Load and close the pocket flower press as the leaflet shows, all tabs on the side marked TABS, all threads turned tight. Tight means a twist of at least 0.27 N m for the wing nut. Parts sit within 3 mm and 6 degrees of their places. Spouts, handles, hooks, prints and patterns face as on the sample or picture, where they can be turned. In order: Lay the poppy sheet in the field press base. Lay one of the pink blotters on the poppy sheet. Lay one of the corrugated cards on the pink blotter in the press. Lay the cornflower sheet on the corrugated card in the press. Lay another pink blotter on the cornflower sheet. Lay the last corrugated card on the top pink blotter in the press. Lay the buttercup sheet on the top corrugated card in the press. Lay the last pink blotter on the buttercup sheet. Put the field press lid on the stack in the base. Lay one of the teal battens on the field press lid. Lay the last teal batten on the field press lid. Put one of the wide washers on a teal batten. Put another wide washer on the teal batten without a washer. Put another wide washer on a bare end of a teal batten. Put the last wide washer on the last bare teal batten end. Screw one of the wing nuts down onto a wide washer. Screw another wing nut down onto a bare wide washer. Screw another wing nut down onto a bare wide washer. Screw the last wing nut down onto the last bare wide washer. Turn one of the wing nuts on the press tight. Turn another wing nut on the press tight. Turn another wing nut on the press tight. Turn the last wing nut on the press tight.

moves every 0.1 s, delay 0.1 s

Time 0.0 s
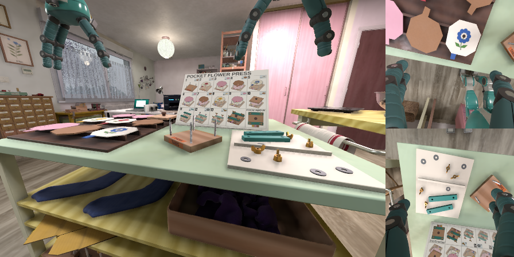C512 R540475319500600500400500509126t500425646i512574647m488574647e603429281 L426475340500600500600500491126t500575645i512426647m488426647e384430279

hold
B500501499
B500503498
B501506497
B502510495
B502514492
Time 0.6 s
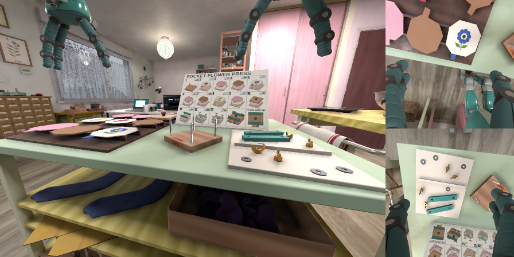C513 R542478315500600500401500511126t500425646i512574647m488574647e604432276 L429478338500600500599500489126t500575645i512426647m488426647e385434278

B502517490
B503519489
B504521488
B504524486
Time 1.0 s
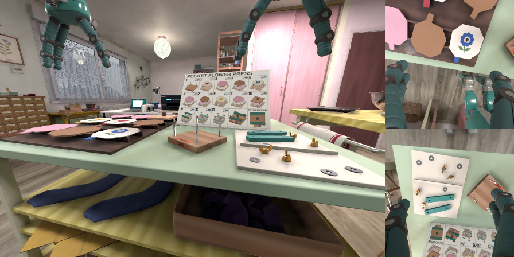C513 R541480317500600500401500511126t500425646i512574647m488574647e603434279 L428480340500600500599500490126t500575645i512426647m488426647e384435280

B504527484
B505529483
B505531482
B505533481
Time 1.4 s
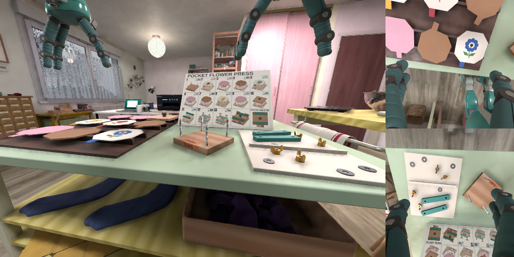C513 R544480321500600500401500511126t500425646i512574647m488574647e606434282 L431480344500600500599500489126t500575645i512426647m488426647e387436285

B505535480
B506536479
B506537479
B506537478
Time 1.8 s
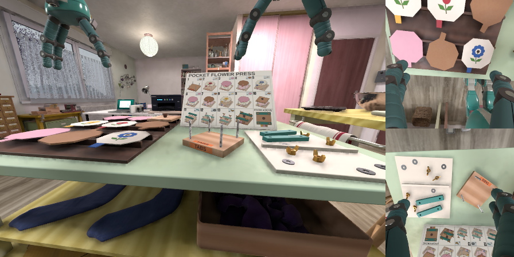C513 R539478316500600500401500512126t500425646i512574647m488574647e601432277 L426478340500600500599500488126t500575645i512426647m488426647e382434281

B507538478
B507538478
B506538478
B506538478
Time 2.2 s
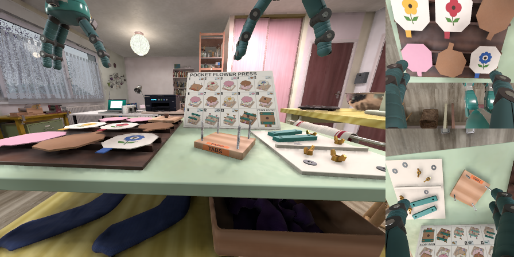C513 R544476317500600500401500511126t500425646i512574647m488574647e607430278 L431476340500600500599500489126t500575645i512426647m488426647e388432281

B506538478
B506537478
B506535479
B506534480
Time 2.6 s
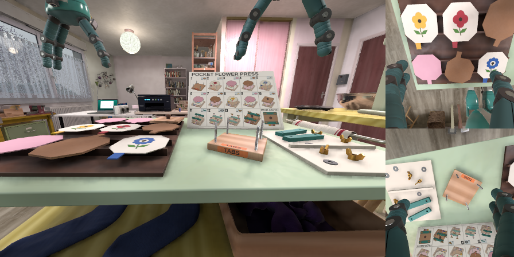C513 R536475315500600500401500510126t500425646i512574647m488574647e599429276 L423475337500600500599500490126t500575645i512426647m488426647e380431277

B505532482
B505530483
B504528484
B504526484
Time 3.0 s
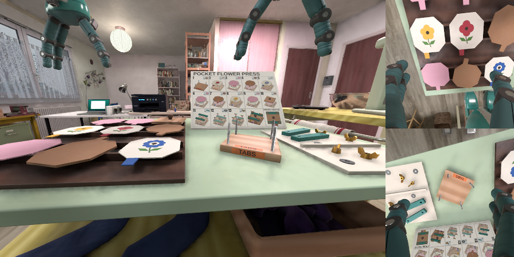C513 R541478318500600500401500510126t500425646i512574647m488574647e604432280 L428478340500600500600500490126t500575645i512426647m488426647e385434280

B504524486
B503521488
B503518490
B502515491
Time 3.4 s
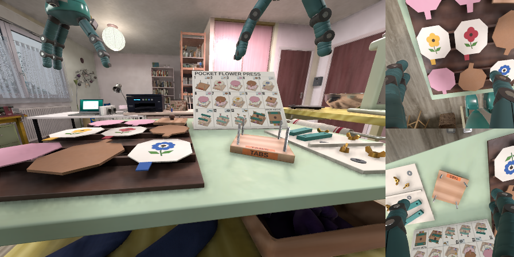C513 R540477317500600500401500511126t500425646i512574647m488574647e603431278 L427477340500600500599500490126t500575645i512426647m488426647e384432279

B502512493
B501508495
B501505497
hold
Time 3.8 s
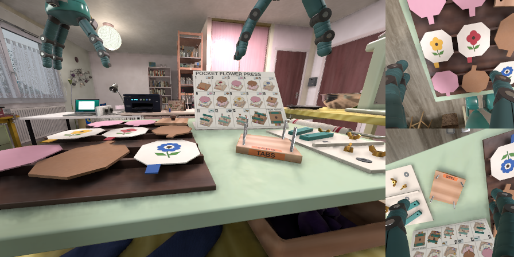C513 R542477318500600500400500509126t500425646i512574647m488574647e605431280 L429477339500600500600500491126t500575645i512426647m488426647e386432279

hold
hold
hold
hold
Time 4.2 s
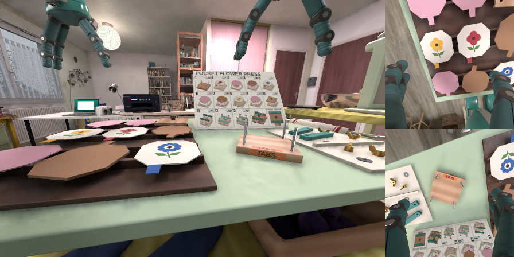C513 R543477318500600500400500509126t500425646i512574647m488574647e605431280 L429477339500600500600500491126t500575645i512426647m488426647e386432278

hold
Lt500504498i500496498m500496498
Lt500513492i500487493m500487493
Lt500521485i500478487m500478487
Lt500523482i500476484m500476484
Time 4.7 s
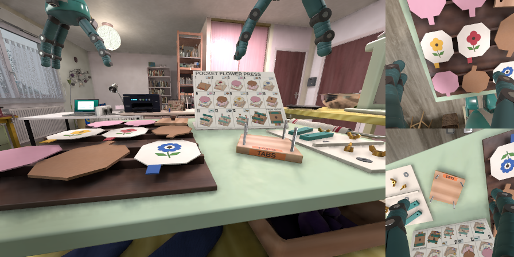C513 R543477318500600500400500509126t500425646i512574647m488574647e605431280 L429477339500600500600500491126t500582641i512419643m488419643e386432278

hold
hold
Li500496497m500496497
hold
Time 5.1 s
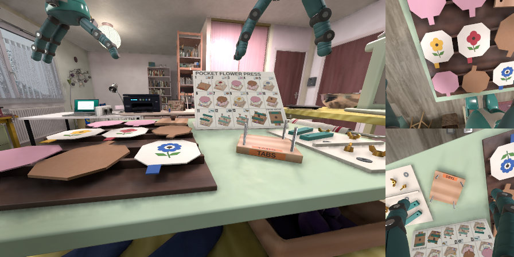C513 R543477318500600500400500509126t500425646i512574647m488574647e605431280 L429477339500600500600500491126t500602626i512399629m488399629e386432278

R502500500t500503500i500497500m500497500 L501500500t500497503i500504503m500504503
R512501496t500512500i500489500m500489500 L512502499500501500500t500488510i500513508m500513508
R526502492i500488500m500488500 L525505498500502500500t500488510
R540503488t500510499i500489499m500489499 L538507496500503500500t500487510i500511507m500511507
R549503485t500507499i500490499m500490499 L547508495500504500500t500488509i500510507m500510507
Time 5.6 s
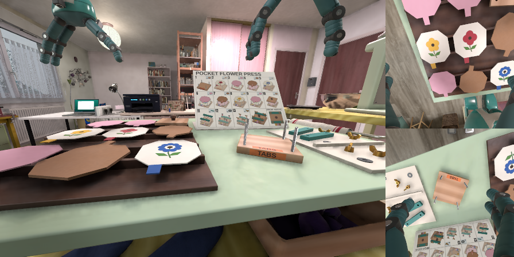C513 R548477316500600500400500509112t500435646i512564647m488564647e610432277 L435478339500600500599500490126t500593633i512408635m488408635e389432280

R552503484t500506500i500489500m500489500e534508462 L551509495500505500500t500489508i500513509m500513509e524492518
R553504484t500506500i500488500m500488500e531508460 L551509495500505500500t500489507i500513508m500513508e527491518
R552503484500499500500t500506500i500487500m500487500e527510460 L550509495500504500500t500488505i500513506m500513506e529494519
R552504484t500507500i500488500m500488500e523511460 L550509495500504500500t500496501i500504501m500504501e531496519
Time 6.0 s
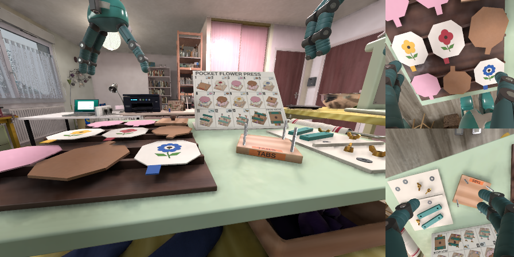C513 R568478303500600501401499511092t500443646i512551647m488551647e622436253 L454482332500600500598500481126t500580643i512420644m488420644e396429285

R553504484t500508500i500495500m500495500 L551509495500505499500t500502499i500503501m500503501e533497518
R553504484t500509500i500495500m500495500 L551509495500505499500t500502499i500503500m500503500e535497517
R552503484t500509500i500496500m500496500 L550509495500504500500t500499501e538498516
R550503485t500509500 L550509495500504500500t500495502e540500515
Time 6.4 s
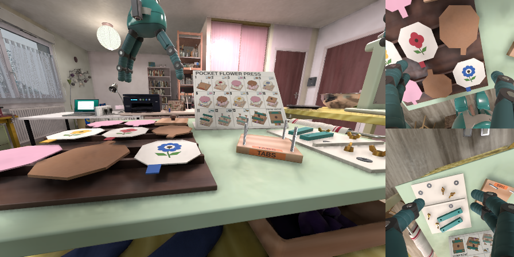C513 R591480303499600501400499508075t500450646i512542647m488542647e635441243 L476485335500600500597500477126t500577644i512426646m488426646e413427297

R541503487499499499500t500501500i500497500m500497500 L551510495500504499500e541501513
R530502491t500501500i500499500m500499500 L551509496500504499500
R516501495500500499500t500503500i500498500m500498500 L550509496500505500500
Rt500509499i500494499m500494499 L550509495500505500500
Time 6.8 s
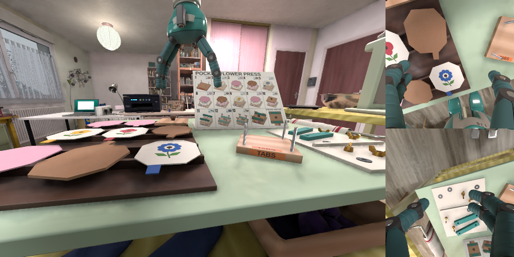C513 R610481290499600500400500509064t500457646i512538647m488538647e634444222 L499490327500600500595500468126t500573646i512430646m488430646e430427299

R500500500t500501500i500499500m500499500 L550509495500504499500
Rt500501500i500502500m500502500 L550510495500504499500
Rt500498500 L550510495501505500500
L548509495501505500500e548509494
